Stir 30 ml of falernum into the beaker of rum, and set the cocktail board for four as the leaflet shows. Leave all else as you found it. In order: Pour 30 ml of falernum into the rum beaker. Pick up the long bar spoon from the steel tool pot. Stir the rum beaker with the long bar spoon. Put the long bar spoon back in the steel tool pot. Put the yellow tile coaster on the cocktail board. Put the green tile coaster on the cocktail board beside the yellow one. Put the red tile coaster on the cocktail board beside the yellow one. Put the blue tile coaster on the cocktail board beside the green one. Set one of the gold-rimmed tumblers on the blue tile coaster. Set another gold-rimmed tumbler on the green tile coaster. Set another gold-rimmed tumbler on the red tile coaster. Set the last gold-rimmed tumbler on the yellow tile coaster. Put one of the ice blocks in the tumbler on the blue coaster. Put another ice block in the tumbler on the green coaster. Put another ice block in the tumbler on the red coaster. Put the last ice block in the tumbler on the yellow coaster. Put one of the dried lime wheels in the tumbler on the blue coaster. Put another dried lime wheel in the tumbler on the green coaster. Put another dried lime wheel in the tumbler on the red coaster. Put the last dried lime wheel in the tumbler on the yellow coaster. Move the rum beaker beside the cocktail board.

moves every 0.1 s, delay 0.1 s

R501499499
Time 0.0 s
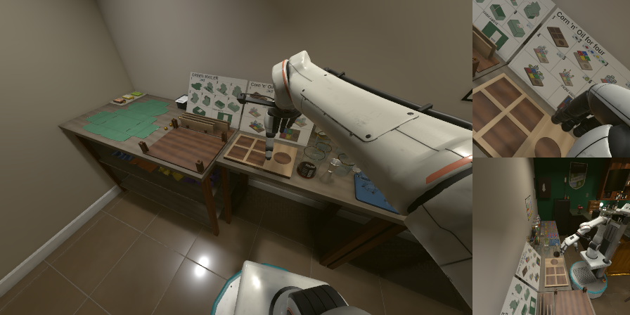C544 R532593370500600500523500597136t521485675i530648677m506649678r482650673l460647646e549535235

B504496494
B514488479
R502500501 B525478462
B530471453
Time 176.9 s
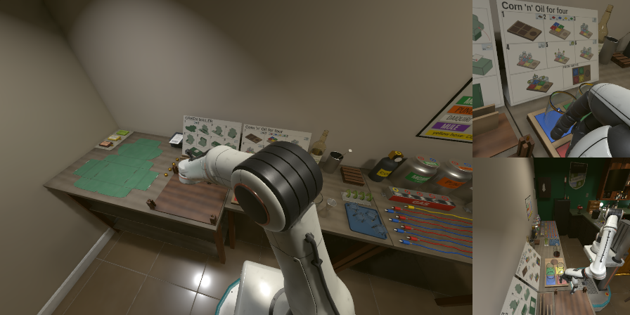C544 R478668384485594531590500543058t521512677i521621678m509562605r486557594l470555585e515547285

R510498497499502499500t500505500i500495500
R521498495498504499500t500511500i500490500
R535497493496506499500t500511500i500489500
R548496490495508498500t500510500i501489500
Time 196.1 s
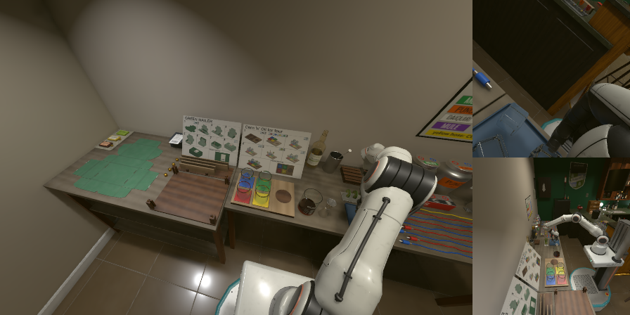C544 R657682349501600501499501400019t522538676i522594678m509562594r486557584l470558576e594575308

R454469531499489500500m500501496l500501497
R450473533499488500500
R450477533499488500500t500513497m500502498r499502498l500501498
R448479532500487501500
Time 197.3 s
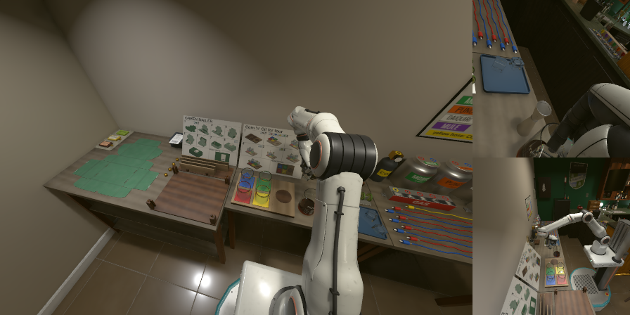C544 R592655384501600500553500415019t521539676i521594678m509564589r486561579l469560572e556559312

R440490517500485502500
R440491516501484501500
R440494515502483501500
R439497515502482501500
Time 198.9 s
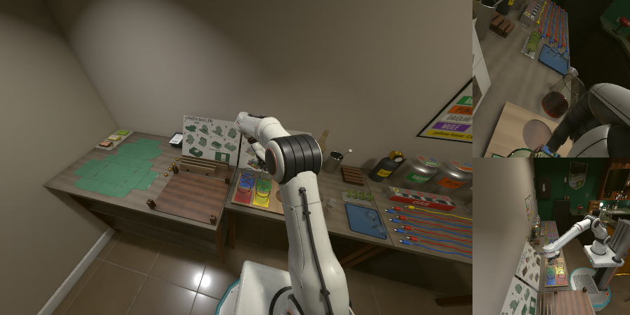C544 R541662398500600500588500453019t521539676i521594678m509564589r486561579l469560572e532562314

hold
hold
hold
R502505500
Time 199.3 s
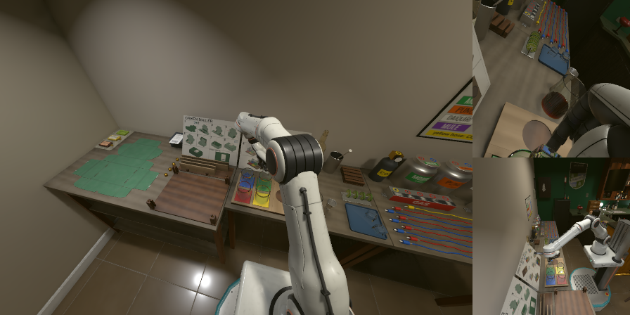C544 R542662397500600500588500453019t521539676i521594678m509564589r486561579l469560572e532562314

R503512501
R503519501
R502521501
R502518500
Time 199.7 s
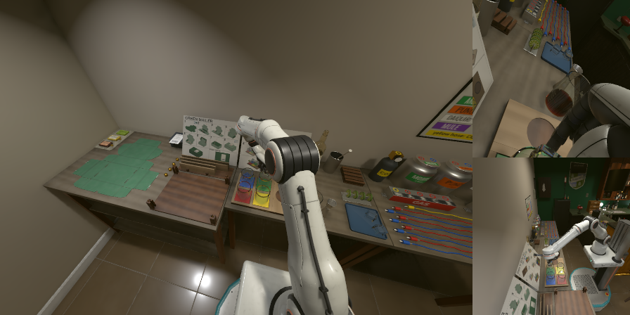C544 R542668398500600499588500453019t521539676i521594678m509564589r486561579l469560572e532564316

R501511499
R501505499
hold
hold
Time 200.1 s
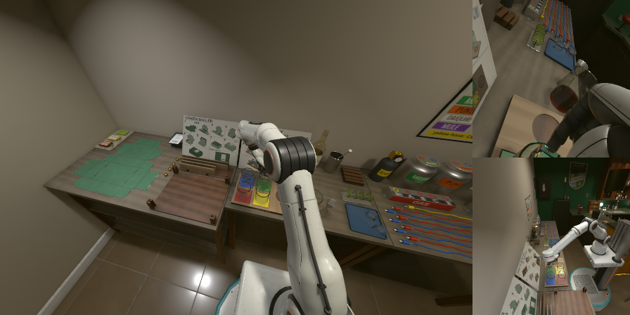C544 R543673398500600499588500453019t521539676i521594678m509564589r486561579l469560572e532567318

hold
Rt501506499i501494499
Rt501500500i500499500
Rt500499500i500501500
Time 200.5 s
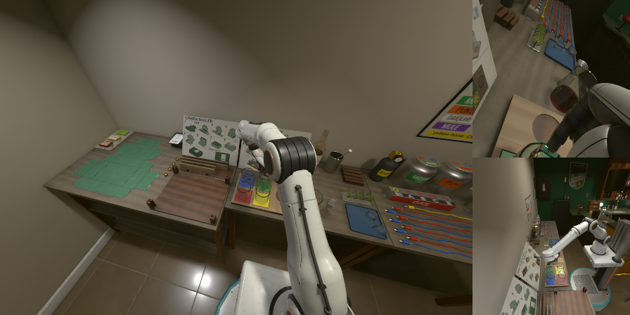C544 R543673399500600500588500453020t521538676i521595678m509564589r486561579l469560572e532567318

Rt500498500i500502500
Rt499498500i500502500
Rt500492500i500508500m500498507r500498506l501498505
Rm500499508r500498505l500498504
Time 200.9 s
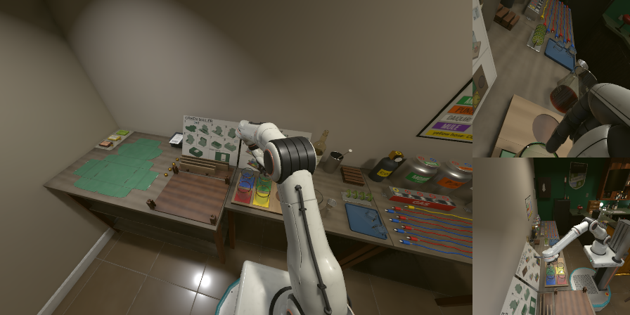C544 R543673399500600500588500453023t521536676i521597678m509564589r486561579l469560572e532567318

Ri500506500m500500508r500497510l501497508
Rm500500508r500499506l500499505
Rt500499500m499499507r500500505l501500505
R501494498m499499506r500500503l501500502
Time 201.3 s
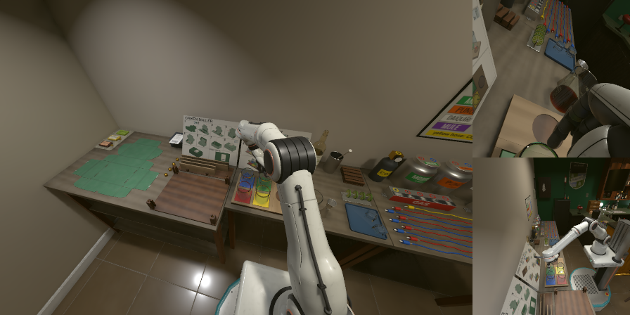C544 R543673399500600500588500453033t521530676i521604678m509563599r486558589l469556580e532567318

R501485498r500500503l501500502
R508475496m500500502l500500502
R520468493500498501500r500499502l500500502
R536473488499498501500r500499502l500499502
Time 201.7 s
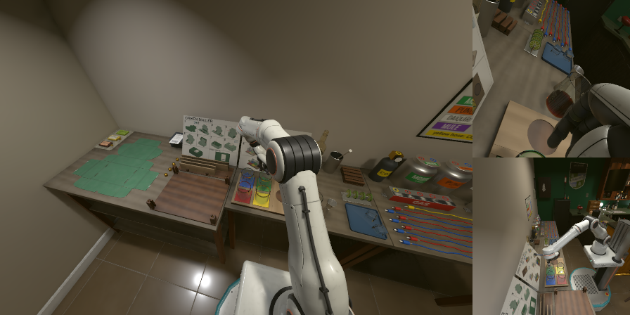C544 R545665398500600500588500453033t521529676i522605678m509562605r486558592l469557583e533564316

R552488482498499501500
R561501479496499500500l501499501
R563506479496499499500
R561508479496500499500
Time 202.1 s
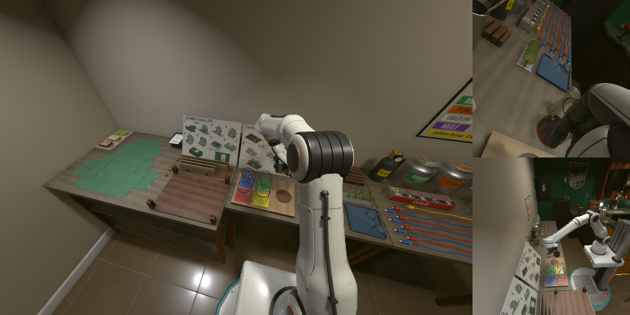C544 R567661391498600496590500455033t521529676i522605678m509562605r486557594l470555585e542556309

R562509477496500499500
R563509477497500498500
R563510476498501498500
R560511476499502499500
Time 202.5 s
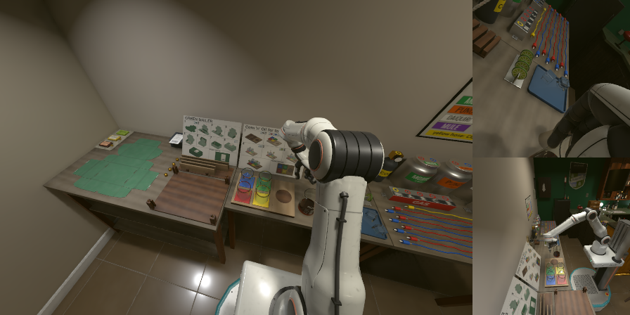C544 R594666381499600491590497456033t521529676i522605678m509562605r486557594l470555585e552554307

R561511475499503499500
R561510474500504499500
R561511473501505499500
R560511473502505499500
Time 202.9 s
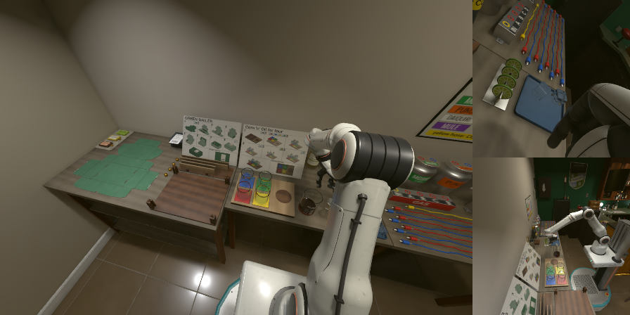C544 R621670371497600491587498451033t521529676i522605678m509562605r486557594l470555585e563554304

R561511473503505498500
R560510473503505498500
R559510473503505498500
R556509474504504497500
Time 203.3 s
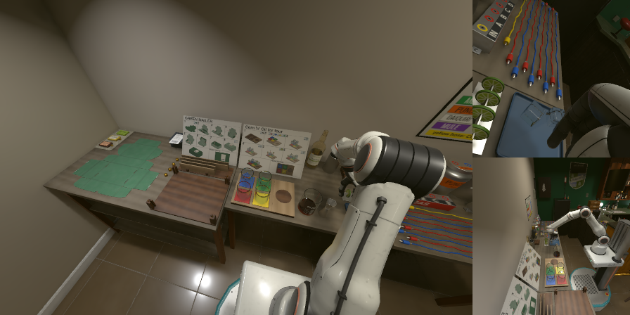C544 R644675362497600494584500446033t521529676i522605678m509562605r486557594l470555585e574555302

R551509476504503497500
R539506481503502497500
R526504487502502497500
R514502493
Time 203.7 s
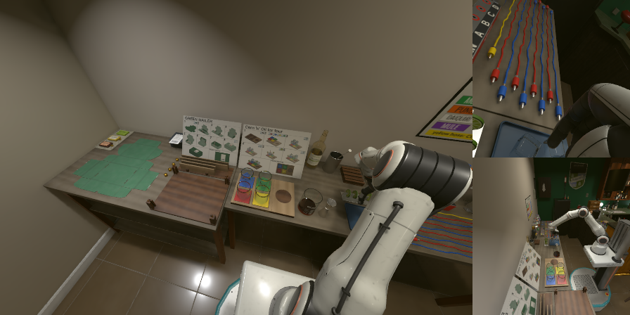C544 R665679352498600499581501442033t521529676i522605678m509562605r486557594l470555585e584558299

R505500498
hold
R499499500
hold
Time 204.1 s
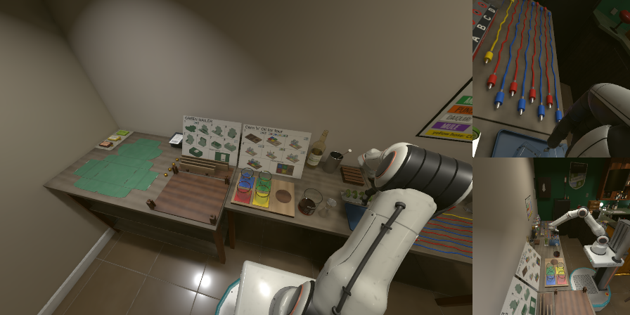C544 R669679351500600500581500441033t521529676i522605678m509562605r486557594l470555585e585559298

hold
R499499499
R498499499
R498499500
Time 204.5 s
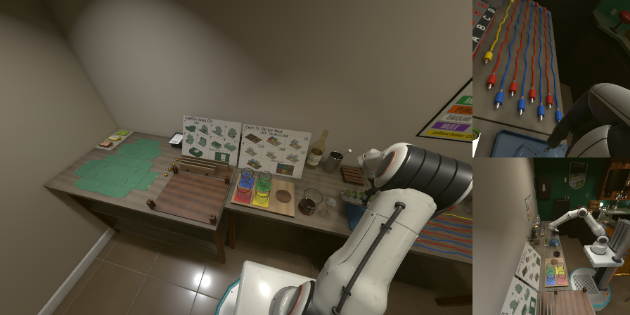C544 R669679351500600500581500441033t521529676i522605678m509562605r486557594l470555585e585559299

hold
hold
hold
R505505497500502500500
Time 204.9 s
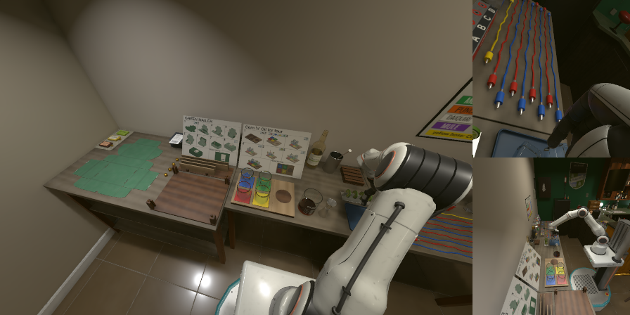C544 R669679351500600500581500441033t521529676i522605678m509562605r486557594l470555585e585559299

R512513496500503500500
R516525495500504500500
R515530495501504500500
R509527497
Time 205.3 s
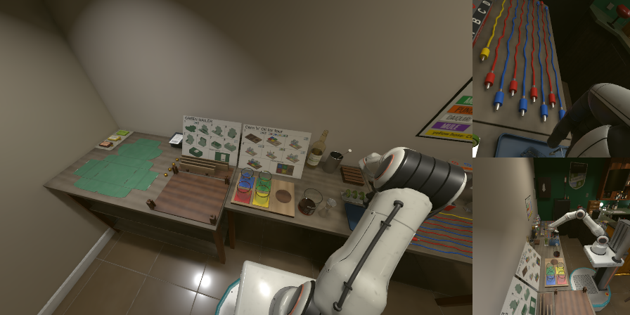C544 R674687350500600500578500437033t521529676i522605678m509562605r486557594l470555585e589563301

R503518498
R500508499
hold
hold
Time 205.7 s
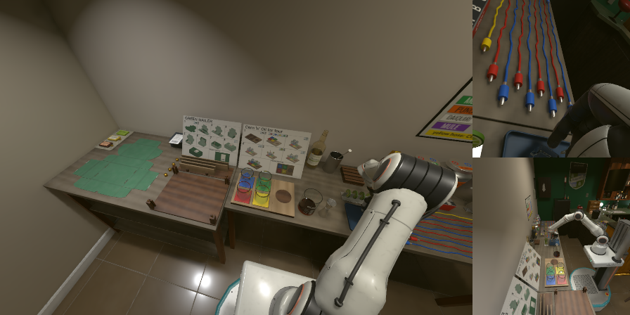C544 R676695349500600500577501436033t521529676i522605678m509562605r486557594l470555585e593569303

hold
Rt500503500i500496500
Rt500505500i500494500
hold
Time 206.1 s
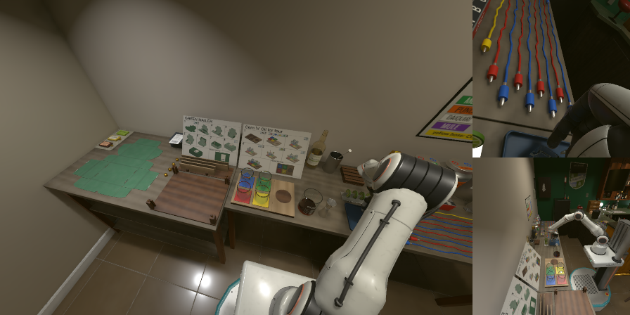C544 R676694349500600500577500436031t521530676i522603678m509562605r486557594l470555585e593569303

R499499499t500504500i500494500
Rt500503500i499494500
Rt500503500i499494499
Rt500504500i500494499
